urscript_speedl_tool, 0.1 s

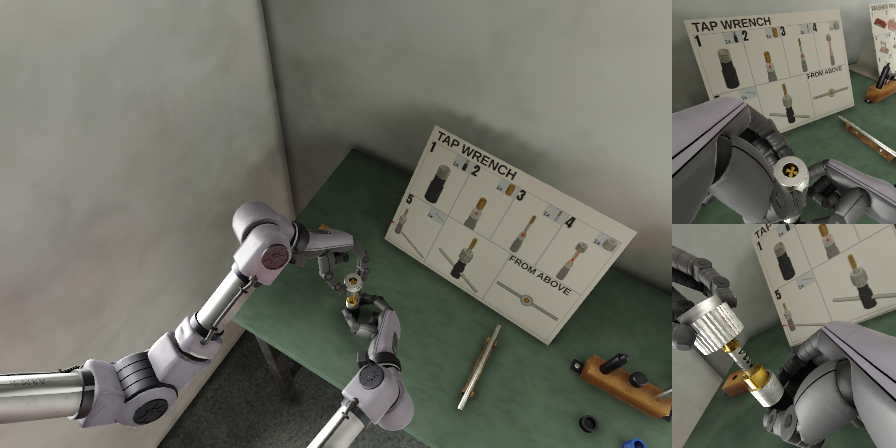R 24 946 398, -64 39 66, 71 -2 70, 22, tips 16 27 124, 22 63 125, 5 64 125, -12 43 56, -28 41 51. L 16 841 405, 36 83 -43, -76 -1 -65, 30, tips 15 -23 124, 22 -68 125, 5 -67 125, -12 -43 56, -28 -40 50. Base. Camera 1011, -1 84 54, 100 2 0

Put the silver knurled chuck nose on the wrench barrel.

speedl(in_tool([0.000, 0.000, 0.000, 0.00, 0.00, 0.00]), a=5) # right
rq_move(236) # right
set_thumb([0.000, 0.000, 0.000]) # right
set_index([0.000, 0.000, 0.000]) # right
set_middle([0.000, 0.000, 0.000]) # right
set_ring([0.000, 0.000, 0.000]) # right
set_little([0.000, 0.000, 0.000]) # right
speedl(in_tool([-0.050, -0.005, 0.080, -0.04, 0.03, -0.03]), a=5) # left
rq_move(215) # left
set_thumb([0.000, 0.000, 0.000]) # left
set_index([0.000, 0.000, 0.000]) # left
set_middle([0.000, 0.000, 0.000]) # left
set_ring([0.000, 0.000, 0.000]) # left
set_little([0.000, 0.000, 0.000]) # left
set_base([0.000, 0.000, 0.00])
